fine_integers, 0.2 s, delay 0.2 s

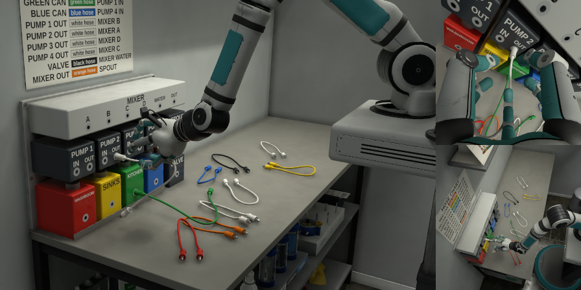R 668 180 235, 86 -11 -49, -23 -95 -20, 55, tips 0 -36 147, 34 -11 146, 21 29 146, -21 29 146, -34 -11 146. Base. Camera -115 1213 641, 46 -84 -29, -87 -49 3
66804,18016,23486,-26278,4710,-15603,5545,0,-3563,14665,3425,-1115,14650,2111,2865,14646,-2122,2902,14639,-3398,-1111,14646,0,0,0

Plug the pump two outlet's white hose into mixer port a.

63652,26381,16554,-29015,2464,-14805,5557,0,-3572,14664,3454,-1071,14645,2112,2876,14641,-2137,2907,14634,-3433,-1065,14643,21,-2,-2
